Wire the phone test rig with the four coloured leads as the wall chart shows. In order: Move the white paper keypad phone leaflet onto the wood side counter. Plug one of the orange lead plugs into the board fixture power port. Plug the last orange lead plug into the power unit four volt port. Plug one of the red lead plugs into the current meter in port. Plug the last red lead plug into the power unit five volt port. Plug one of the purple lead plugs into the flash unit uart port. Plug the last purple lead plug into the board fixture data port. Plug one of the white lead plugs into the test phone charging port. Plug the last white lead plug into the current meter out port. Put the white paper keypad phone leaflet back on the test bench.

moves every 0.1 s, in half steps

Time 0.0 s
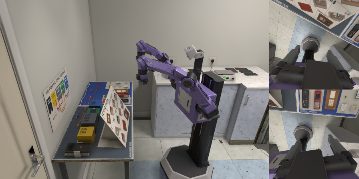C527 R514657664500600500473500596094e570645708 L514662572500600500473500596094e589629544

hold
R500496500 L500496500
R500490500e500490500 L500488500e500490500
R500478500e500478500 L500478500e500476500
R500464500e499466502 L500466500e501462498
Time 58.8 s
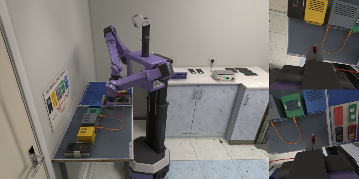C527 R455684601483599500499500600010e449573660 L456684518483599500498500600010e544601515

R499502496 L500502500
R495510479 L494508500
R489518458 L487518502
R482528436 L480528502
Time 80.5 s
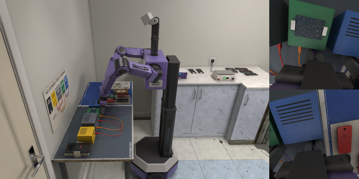C527 R431723615483598500499500600014e465621679 L431723585483599500499500600014e477605545

hold
R490500499 L490500499
R498500499 L498500499
R500500500 L500500500e504494499
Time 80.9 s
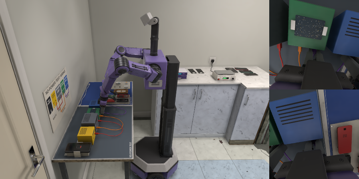C527 R431723615482598500499500600014e465620678 L431723585482598500499500600014e477604546

hold
hold
hold
R498500499499500502512 L498500499500500500512
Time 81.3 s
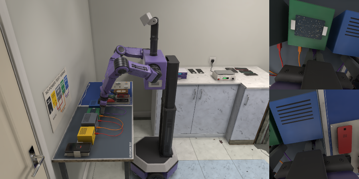C527 R431723615481598500499500600014e465619678 L431723585482598500499500600014e477604545

hold
R500500500 L500500500
hold
hold
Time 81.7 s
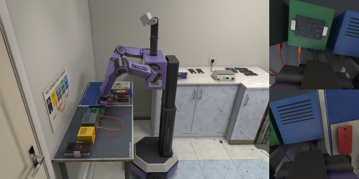C527 R431723615481598499499500600026e466619678 L431723585482598500499500600026e477604545

hold
hold
R502474501e499488510 L500474500
R502444501e502468518 L502446501
R502410507500502500500e507446528 L503412503499496502500
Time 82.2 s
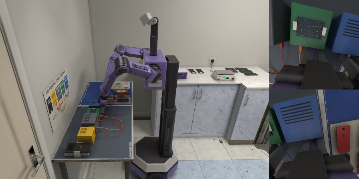C527 R431719615481598499499500600026e466617680 L431719585482598500499500600026e479602544

R500394519500508500500e511434536 L502396507500492500500
R487400549500520500500e513432549 L492400516500478500500
R473422577501532498500e511442559 L481422525501464498500
R459456604501542498500e507458564 L470456532499452497500
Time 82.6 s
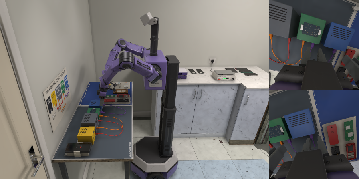C527 R429702622480598501509501600026e468605688 L431702587481598498487499599026e486593544

R452482619501548498500e503472565 L462482537498446499500
R450498625501552498500e502482562 L461498539500444500500
R450504625501552498500e503488558 L463502538500444500500
R453502623501552498500e504492556 L464502536500444500500
